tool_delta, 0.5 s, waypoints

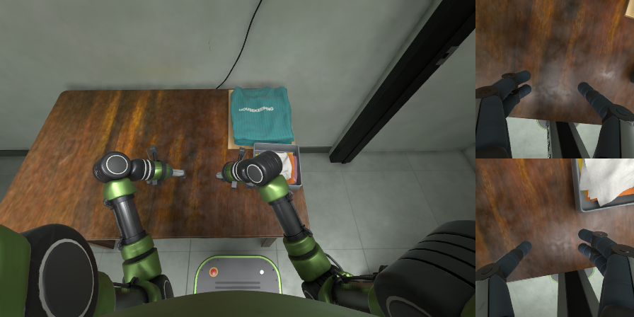R -6 708 314, -1 98 22, 99 4 -14, 69, tips 0 -44 145, 12 42 147, -12 43 147. L -240 707 325, 6 96 26, 99 -10 11, 69, tips 0 44 146, 12 -43 147, -12 -43 147. Base. Head 0 60. Camera 868, 0 87 50, 100 0 0

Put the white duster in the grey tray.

R499498499501500500501t500500500i500500500m500500500 L500497500500499499501t500500500i500500500m500500500 B500500500 E501500
